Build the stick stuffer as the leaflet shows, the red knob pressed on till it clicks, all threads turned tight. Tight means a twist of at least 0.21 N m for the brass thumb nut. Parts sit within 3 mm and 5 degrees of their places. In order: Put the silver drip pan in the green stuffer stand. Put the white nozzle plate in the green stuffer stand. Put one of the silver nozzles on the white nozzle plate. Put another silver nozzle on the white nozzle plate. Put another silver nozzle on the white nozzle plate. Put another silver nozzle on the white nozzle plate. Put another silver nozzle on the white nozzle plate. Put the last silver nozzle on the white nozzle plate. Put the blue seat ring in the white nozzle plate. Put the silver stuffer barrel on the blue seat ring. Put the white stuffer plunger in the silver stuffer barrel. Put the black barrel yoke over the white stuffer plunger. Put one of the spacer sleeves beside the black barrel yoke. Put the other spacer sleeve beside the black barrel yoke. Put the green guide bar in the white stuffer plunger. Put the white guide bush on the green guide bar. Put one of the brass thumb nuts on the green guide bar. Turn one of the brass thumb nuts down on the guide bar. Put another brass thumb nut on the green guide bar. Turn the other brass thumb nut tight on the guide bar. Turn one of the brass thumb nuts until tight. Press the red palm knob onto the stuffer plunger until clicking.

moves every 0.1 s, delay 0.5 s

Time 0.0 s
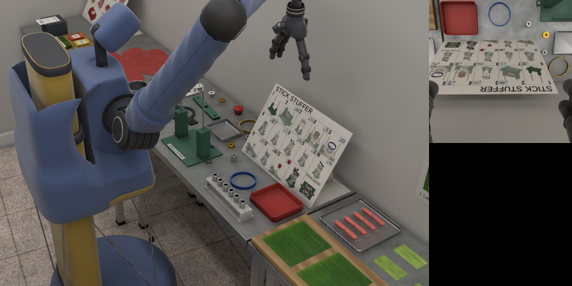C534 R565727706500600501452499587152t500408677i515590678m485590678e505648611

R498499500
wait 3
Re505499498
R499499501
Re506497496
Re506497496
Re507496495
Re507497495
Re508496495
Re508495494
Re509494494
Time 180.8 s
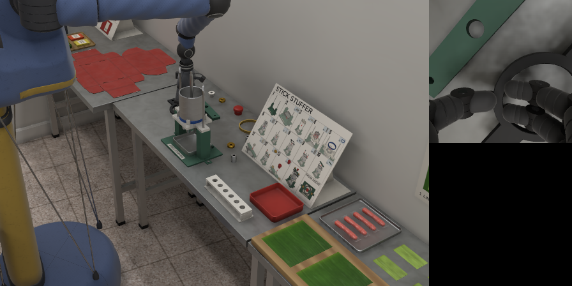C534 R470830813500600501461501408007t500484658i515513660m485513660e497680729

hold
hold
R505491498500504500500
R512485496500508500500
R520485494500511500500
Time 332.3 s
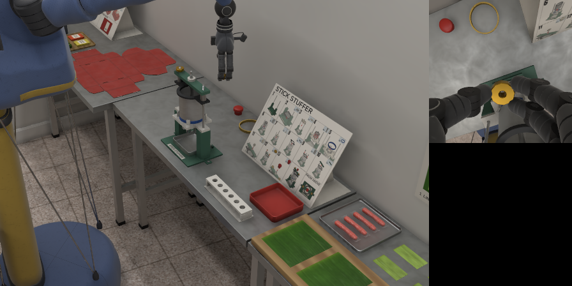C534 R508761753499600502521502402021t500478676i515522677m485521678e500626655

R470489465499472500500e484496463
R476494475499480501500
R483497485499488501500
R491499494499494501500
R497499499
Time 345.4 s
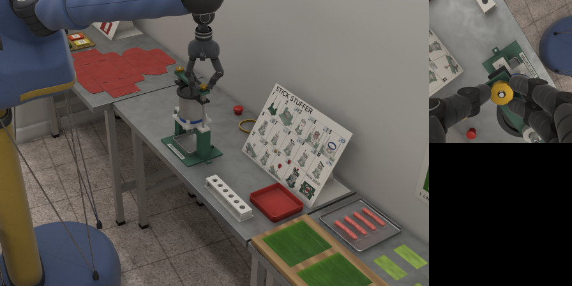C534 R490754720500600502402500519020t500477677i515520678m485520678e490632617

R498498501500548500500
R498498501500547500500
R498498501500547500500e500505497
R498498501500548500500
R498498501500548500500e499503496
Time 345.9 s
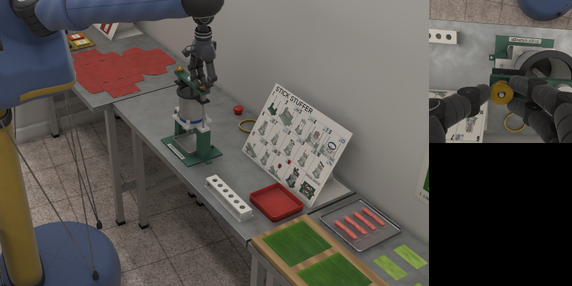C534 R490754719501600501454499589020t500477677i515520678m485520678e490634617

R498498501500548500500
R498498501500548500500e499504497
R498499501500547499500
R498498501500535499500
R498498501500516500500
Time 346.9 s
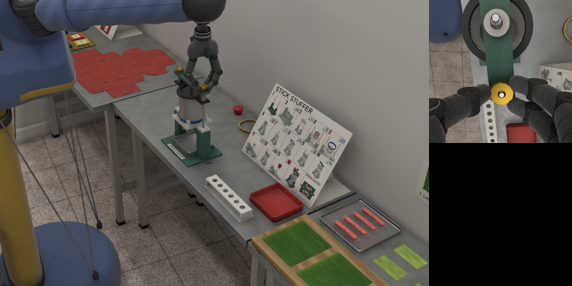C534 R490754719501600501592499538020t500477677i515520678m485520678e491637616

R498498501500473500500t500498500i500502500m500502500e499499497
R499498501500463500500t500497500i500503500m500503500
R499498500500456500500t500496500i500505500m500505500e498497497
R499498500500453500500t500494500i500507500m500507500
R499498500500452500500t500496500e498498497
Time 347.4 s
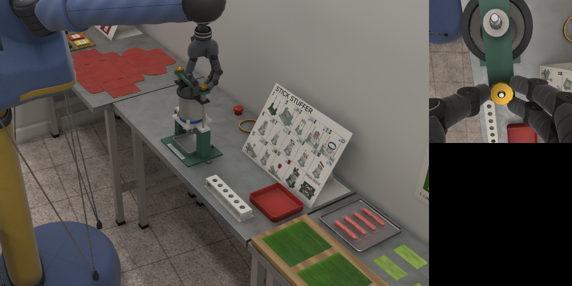C534 R490754719500600501590499543022t500476677i515521678m485520678e491638616

R499499500500452500500t500499500m500503500
R499499501500453500500i500501500e499499498
R499498501500453500500
R499498501500452499500e499498499
R499499501500452499500
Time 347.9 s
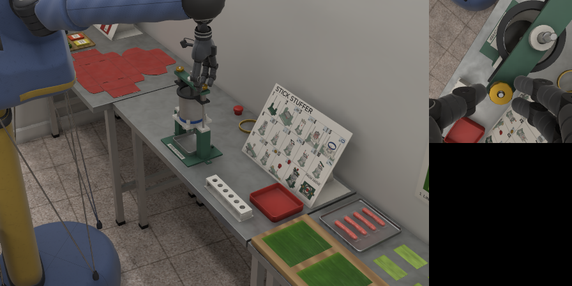C534 R490754720500600501536499593035t500470677i515528679m485527678e490636616

R499499501500453500500e499498499
R498499500500453500500
R498498500500453500500
R499498501499453500500e500499500
R499498501499452500500e499494500
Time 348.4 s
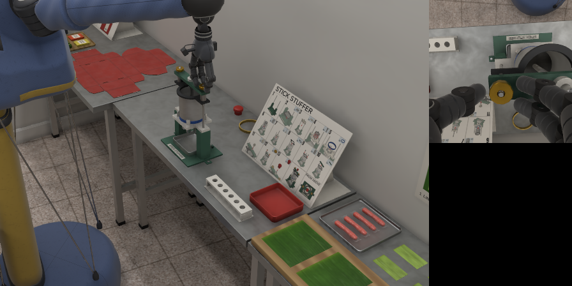C534 R490754720501600501449499586037t500470677i515529679m485529678e490634617

R499498502500452500500
R498498502500453500500
R498499501500453500500e499499498
R498499500500453500500
R498499500500452500500e499498499
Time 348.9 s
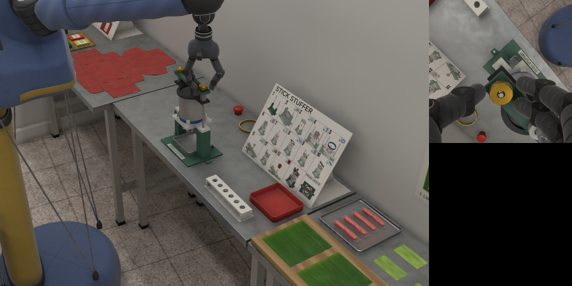C534 R490754719500600501401500515037t500470677i515529679m485529678e490633617

R498498501500452500500
R499498501500453499500e498496497
R499499501500453500500
R498498501500453500500
R498498501500453500500e499499498
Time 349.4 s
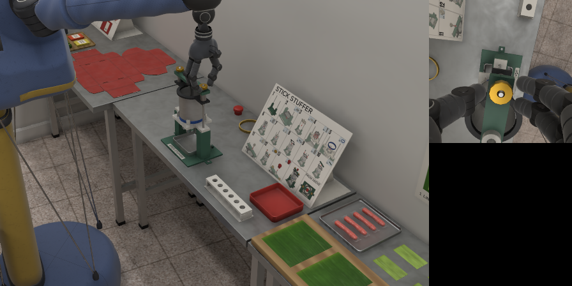C534 R490754720500600501427501432037t500470677i515529679m485529678e490631618

R498499500500452500500
R498499500500452500500e498498498
R498499500500453500500
R498498500500453500500e498497498
R498498500500453500500
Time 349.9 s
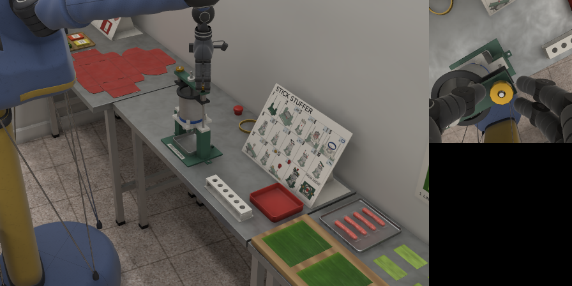C534 R490754720501600501508501400037t500470677i515529679m485529678e489629619

R498499501500452500500
R498500501500454500500e499499499
R499499500500469500500
R499498500500487500500
hold
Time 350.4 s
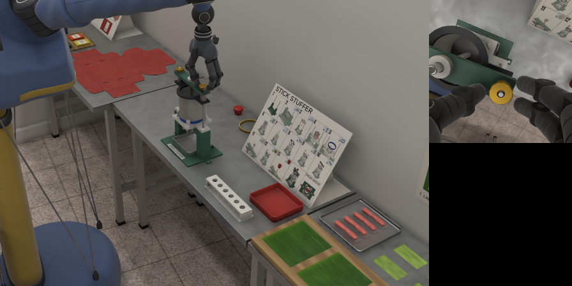C534 R490754720501600501583500444037t500470677i515529679m485529678e489626620

hold
Rt500504500i500496500m500497500
R498499501t500506500i500494500m500495500
Rt500506500i500494500m500495500
Rt500506500i500494500m500495500
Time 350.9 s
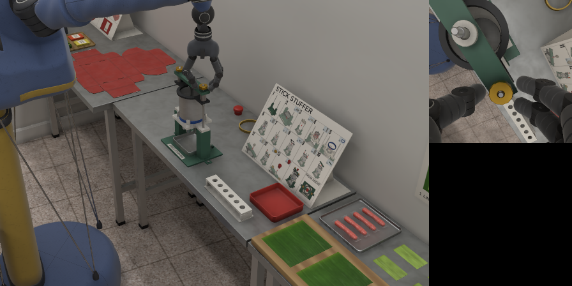C534 R490754720500600501600500496037t500470677i515529679m485529678e488625620

Rt500501500i500494500m500495500
Rt500500499i500494499m500495500
Ri500499499m500495500
Rt500505499i500497499m500499500
Rt500511497i500494498m500496498
Rt500514496i500492497m500494497
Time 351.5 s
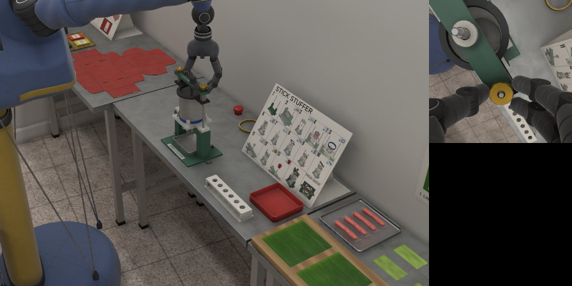C534 R490754720500600501600500496025t500475677i515523679m485524678e488625620

R498498500500501500500t500512496i500492497
R499498501499512500500
R499499501499526500500
R498499501500537499500t500512496i500491497m500493497e500503498
R498499501500544499500t500513495i500490497m500492497
R499499501500547500500t500514495i500489497m500491497
R499498501500547500500t500514495m500490497e501508496
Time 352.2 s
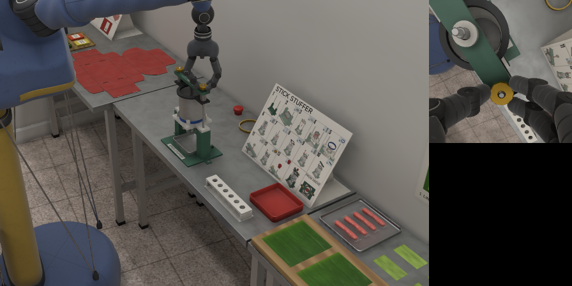C534 R490754720500600501600500495021t500477677i515520678m485520678e488625620

R499498501500547499500i500488496e500503497
R499499501500548499500
R498499500500548500500e500506495
R498499500500548500500
R498499500500548500500
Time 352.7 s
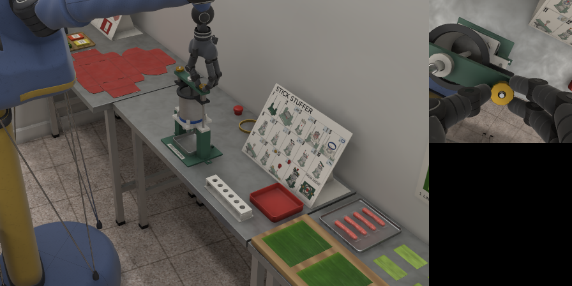C534 R490754720500600501574500433020t500477677i515520678m485520678e489627620

R498498500500548500500e500507497
R498498500500547499500
R498499501500547499500e500504497
R498499500500548500500
R498498500500548500500e500506497
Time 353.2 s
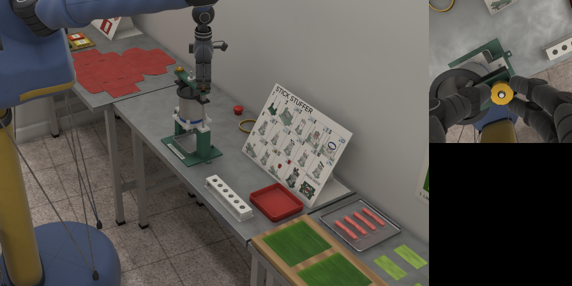C534 R490754720500600501493501400020t500477677i515520678m485520678e490629620

R498499501500547500500
R498499501500547500500e500505496
R497498500500548500500
R497499501500548499500e500506496
R498499501500548499500
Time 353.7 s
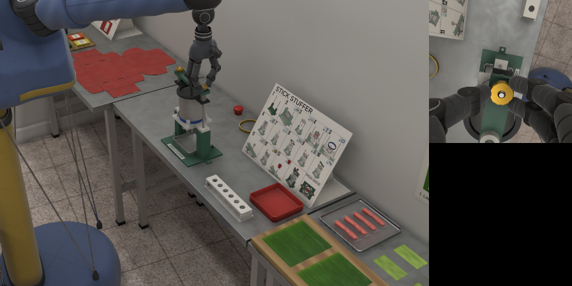C534 R490754720501600501418501443020t500477677i515520678m485520678e490631619

R498498501500547500500e499503495
R497499501500547500500
R497499501500548500500
R498499501500548500500e500505496
R498499501500548500500
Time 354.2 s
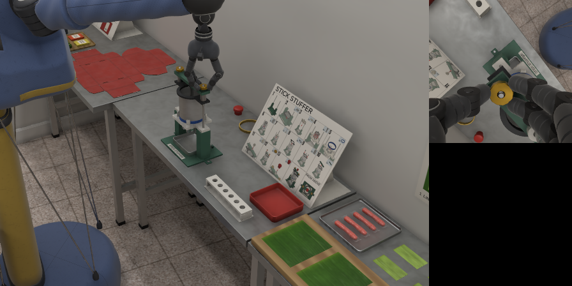C534 R490754720501600501404500529020t500477677i515519678m485520678e490633618

R497499501500547500500e499504495
R498499501500547499500
R498498501500548499500
R498499501500548500500e500505496
R498499501500548500500
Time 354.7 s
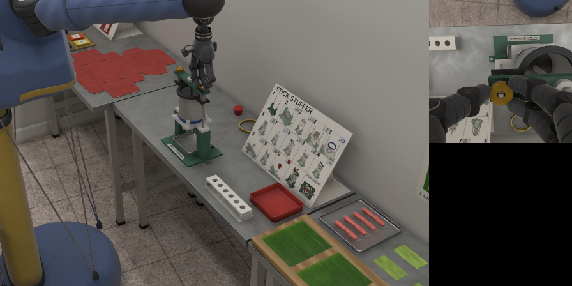C534 R490754719500600501463499593020t500476677i515519678m485520678e490635617

R497498501500548500500e499504496
R498499501500547500500
R498499501500535499500
R498498501500516499500
hold
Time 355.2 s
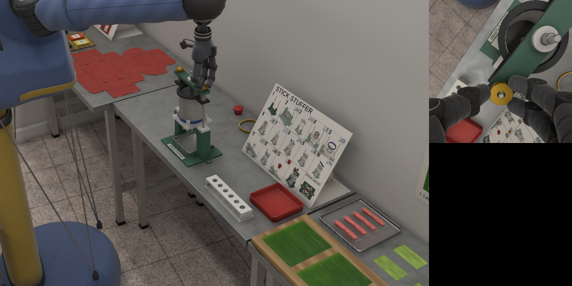C534 R490754719500600501549499587020t500476677i515519678m485520678e491636617

R498499501
Ri500490497
Rt500507498i500495499m500496499
R498498501500498500500t500499500i500500499m500501500
R498498501500490500500t500498500i500501500m500501500e499500497
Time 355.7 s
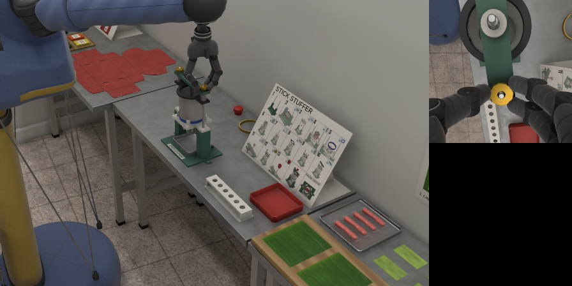C534 R490754720501600501593499537020t500477677i515519678m485520678e491638617

R498498501500478500500t500497500i500502500m500502500
R498498500500466500500t500496500i500503500m500503500e498498497
R499499500500458500500t500494500i500508500m500507500
R499498500500454500500t500496500m500508500e498499498
R499498500500452501500m500505500
R499498500500452500500e498499498
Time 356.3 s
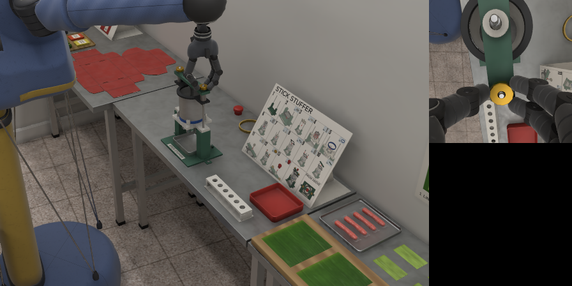C534 R490754720501600501590499543024t500475677i515521678m485521678e491637617

R499499500500453500500m500499500
R499499501500453500500e499498500
R499499501500452500500
R499498501500452500500
R499498501499453500500e500498501
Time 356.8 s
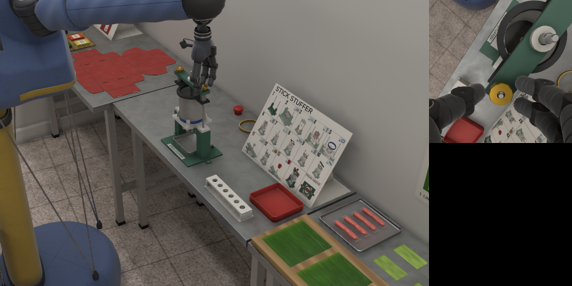C534 R490754720500600501535499594037t500469677i515529678m485530678e490636617

R499498501500453500500
R498499501500452500500e499498500
R498499500500452500500
R499498501500453500500e499497500
R499498501500453500500
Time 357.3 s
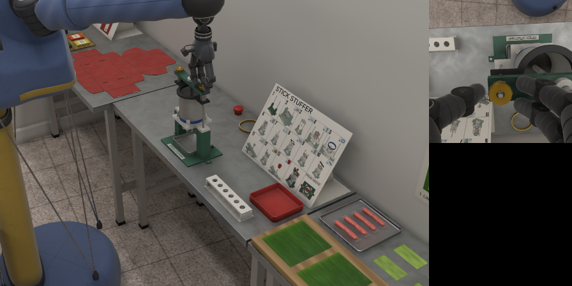C534 R490754720500600501448499585037t500469677i515529678m485529678e490635617

R499498502500452500500
R498499501500452500500e499498499
R498499501500453500500
R498498501500453500500e499499499
R498499501500452500500e499499498
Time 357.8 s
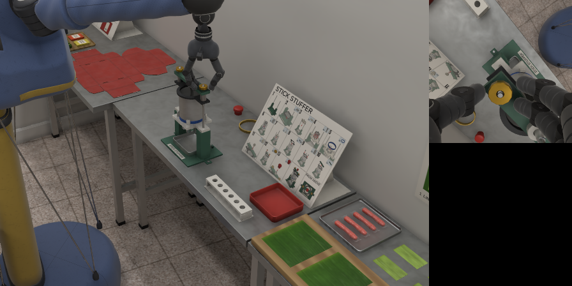C534 R490754720500600501401500513037t500469677i515529678m485529678e490632618

R498499501500452500500
R499498500500453500500e498498498
R499498500500453500500
R498498501500452500500e499498498
R497499501500452500500
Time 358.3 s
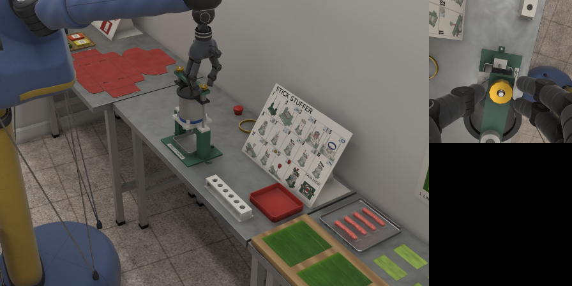C534 R490754720500600501428500431037t500469677i515529678m485529678e490630619

R498499501500453500500e499498498
R498499500500453500500
R498498500500452500500e498497498
R498499500500452500500
R499498500500453500500e498498498
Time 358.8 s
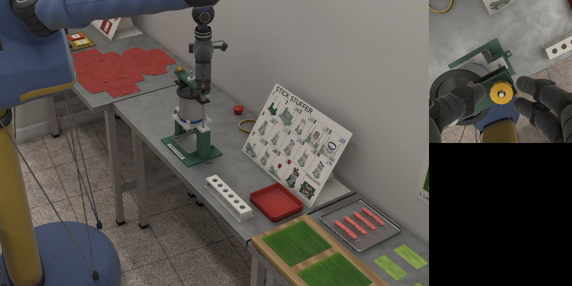C534 R490754720500600501510500400037t500469677i515529678m485529678e490628620

R499499500500453501500
R498499501500462500500
R498499501500480500500
hold
hold
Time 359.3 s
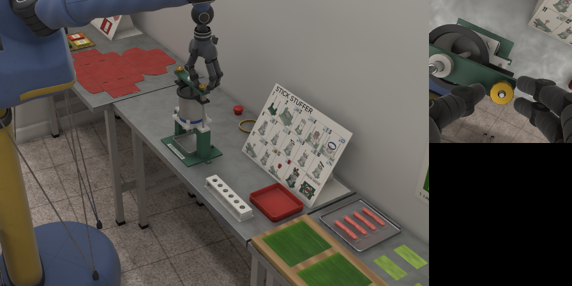C534 R490754720501600501584500446037t500469677i515529678m485529678e489626620

Rt500505500i500496500m500496500
Rt500506500i500494500m500495500
Rt500506500m500495500
Rt500506500i500494500m500495500
Rt500506500i500494500m500495500
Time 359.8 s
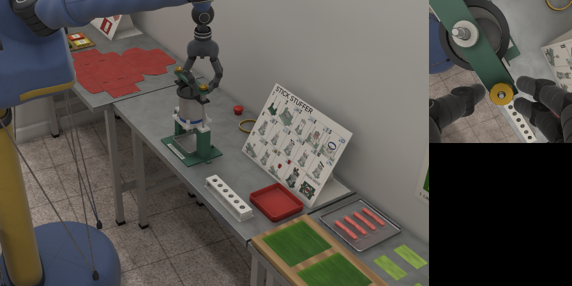C534 R490754720500600501600500496037t500469677i515529678m485529678e489626620

R499499500t500501500i500494500m500495500
Rt500504498i500498499m500498499
Rt500509497i500495498m500495498
Rt500515495i500492497m500492497
Rt500517494i500490497m500490497
